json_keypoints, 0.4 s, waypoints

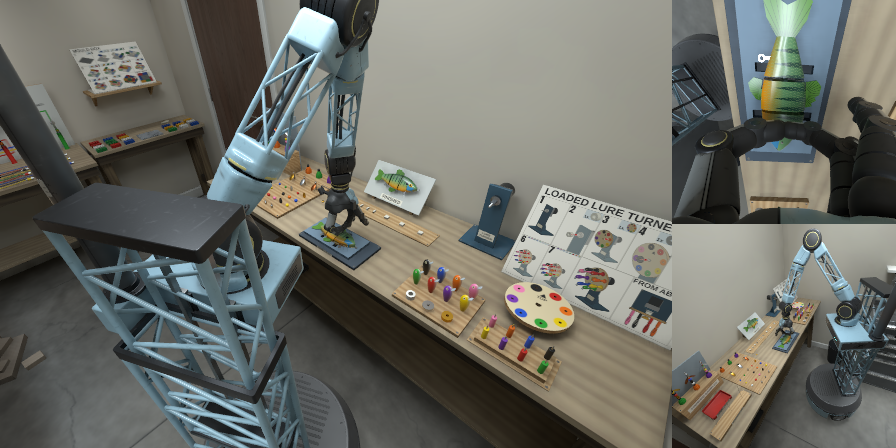R 505 -120 63, 0 0 -100, 89 -45 0, 0, tips 0 -9 156, 30 92 177, 0 7 158, -30 102 174. Base. Camera -378 -411 773, 76 27 -59, 30 -95 -4
{"arm": {"points": [505.8, -120.0, 183.1, 496.4, -115.2, 63.2, 514.3, -124.2, 63.1], "thumb": [0.0, -9.3, 155.8], "index": [30.3, 92.3, 176.9], "middle": [0.0, 6.9, 157.7], "ring": [-30.3, 102.0, 174.0]}, "base": [0.0, 0.0, 0.000]}

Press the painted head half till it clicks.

{"arm": {"points": [498.1, -135.1, 164.8, 488.6, -130.3, 44.9, 506.6, -139.3, 44.8], "thumb": [0.0, -12.5, 155.9], "index": [30.3, 79.5, 181.2], "middle": [0.0, 8.7, 157.7], "ring": [-30.3, 99.0, 176.0]}}
